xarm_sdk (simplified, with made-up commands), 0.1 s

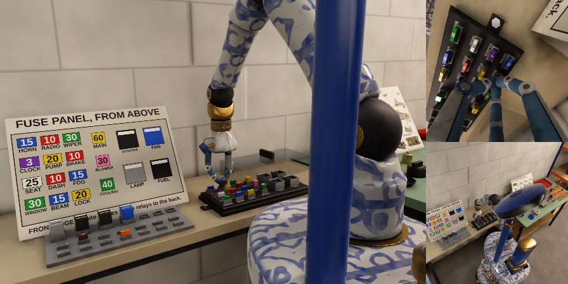R 480 116 54, 1 0 -100, 98 20 1, 0, tips 0 -9 146, 7 1 145, -6 2 145. Base. Camera -384 394 376, 94 -27 -22, -29 -96 -3
arm.set_servo_cartesian([480.3, 116.0, 54.5, 179.7, 0.1, 101.3])
arm.set_gripper_position(0)
arm.move_thumb(0.0, -9.5, 146.4)
arm.move_index(6.8, 1.4, 144.5)
arm.move_middle(-6.4, 1.8, 144.5)
base.move(0.0, 0.0, 0.0)

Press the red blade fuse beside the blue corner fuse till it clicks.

arm.set_servo_cartesian([478.7, 116.4, 55.8, 180.1, 0.2, 101.3])
arm.move_thumb(0.0, -6.8, 145.3)
arm.move_index(3.7, 0.4, 143.7)
arm.move_middle(-3.8, 0.6, 143.8)
base.move(0.1, 0.1, 0.0)
